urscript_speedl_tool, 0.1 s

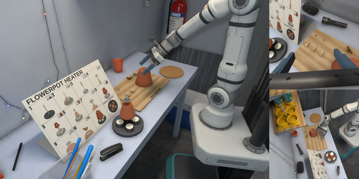R 48 504 937, -70 71 -7, -11 0 99, 100. Camera 1500, 0 57 82, 100 0 0

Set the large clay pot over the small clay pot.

speedl(in_tool([-0.089, 0.211, 0.018, -0.48, 0.03, 0.50]), a=5)
rq_move(24)
